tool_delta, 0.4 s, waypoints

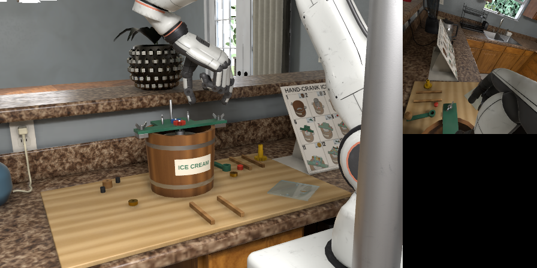R 16 163 1092, -1 96 28, 100 3 -6, 45, tips 21 20 177, 21 110 178, 9 62 105, -14 57 94, -30 56 84. Base. Camera 430, -1 24 97, 100 3 0

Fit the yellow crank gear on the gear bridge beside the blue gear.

R504567504498498504477t500515500i500480500m500500500r500500499l500500500 B500500500
